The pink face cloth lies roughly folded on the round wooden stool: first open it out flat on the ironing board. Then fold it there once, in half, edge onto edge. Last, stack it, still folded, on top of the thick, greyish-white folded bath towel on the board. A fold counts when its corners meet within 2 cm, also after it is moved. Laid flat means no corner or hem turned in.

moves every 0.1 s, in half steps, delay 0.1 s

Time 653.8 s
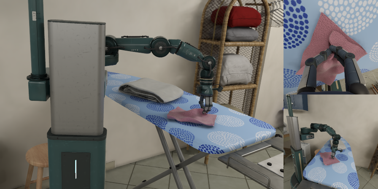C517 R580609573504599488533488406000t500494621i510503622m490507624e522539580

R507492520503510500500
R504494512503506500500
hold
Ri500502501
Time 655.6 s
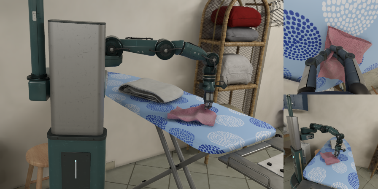C517 R584607582503599489507489401000t500493622i510504623m490507624e526541582

hold
hold
R497504500504502499500
R498512501506504498500
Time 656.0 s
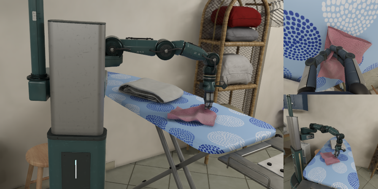C517 R584607582502599490506490401000t500493622i510504623m490507624e526541581

R500514500506504498500
R500514500506504498500
hold
hold
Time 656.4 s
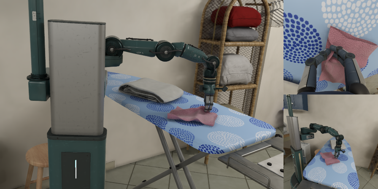C517 R585611582503600494503494400000t500493622i510504623m490507624e526543580

R498498501502500499500
hold
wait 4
R496500501
hold
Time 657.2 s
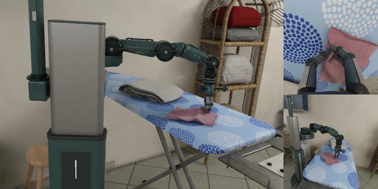C517 R585611582504600495503495400000t500493622i510504623m490507624e526543580

R496498501
hold
hold
Rt500498500i500503501m500499500
Rt500489501i500512501m500509500
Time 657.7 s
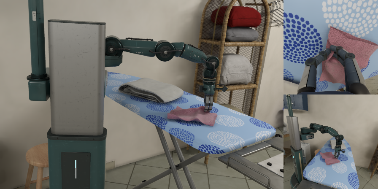C517 R585611582504600495503495400000t500493622i510504623m490507624e526543580

Rt500480501i500521501m500518500
Rt500480500i500522500m500520499
Ri500520499m500517498
Ri500511499m500509499
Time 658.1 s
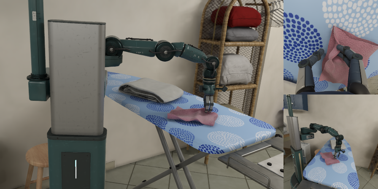C517 R585611582504600495503495400035t500474623i510523623m490524623e526543580

Ri500504500m500503500
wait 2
Ri500499500
R497498500503500500500
R498498501506500501500
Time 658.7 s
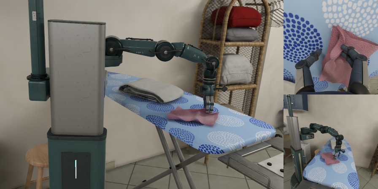C517 R585611582504600495503495400045t500470622i510530623m490530623e526543580

R500498503506500501500
R498498504504500499500
R499496508506500498500
R501494514509500498500
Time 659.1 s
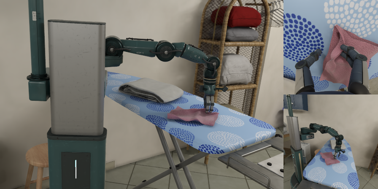C517 R585610583503600499503499400045t500470622i510529623m490530623e526543579

R503488513509500498500e502504499
R503478510
R499466508499500498500
R495458504494500499500
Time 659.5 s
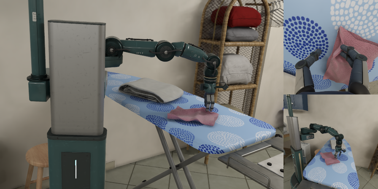C517 R586607586505600504503503400045t500470622i510529623m490530623e526541580

R482454499495500506500
R459456496495500516500
R442458494497500522500
R434458493499500528500
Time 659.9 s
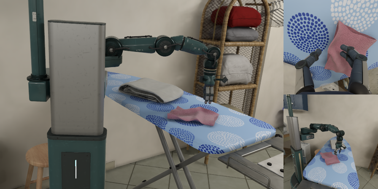C517 R581597586497600500503500400045t500470622i510529623m490530623e524534581

R430456494499500531500
R428458492499500531500
R430458494499500531500
R431460493498500530500e490484503
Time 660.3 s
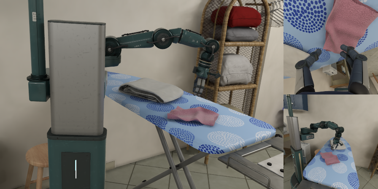C517 R565588584475597499503500400045t500470622i510529623m490530623e522527581

R441466492500500526500
R455476494500500520500
R472486496500500513500
R489492499
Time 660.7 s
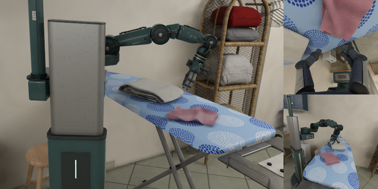C517 R554582583459591499503500400045t500470622i510529623m490530623e520524582

hold
hold
R497500500
R496500498499500496500
R495500496499502488500
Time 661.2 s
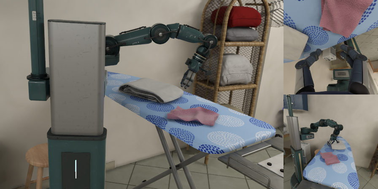C517 R553581583458591499503500400045t500470622i510529623m490530623e519523582

R494500495497506477500
R494502492496508465500
R491502489496510455500
R490502487497512447500
